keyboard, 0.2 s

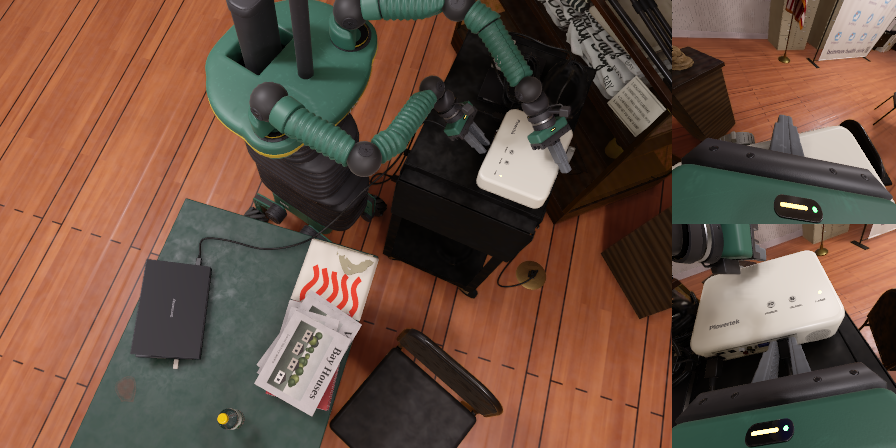R 438 1432 808, 68 64 -35, -46 0 -89, 19. L 660 1392 710, 50 54 -68, -80 0 -60, 0. Base. Camera 1819, -1 93 36, 100 1 0

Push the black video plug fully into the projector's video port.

R> a6 r1 w4 j1 x19 L> d4 r3 s1
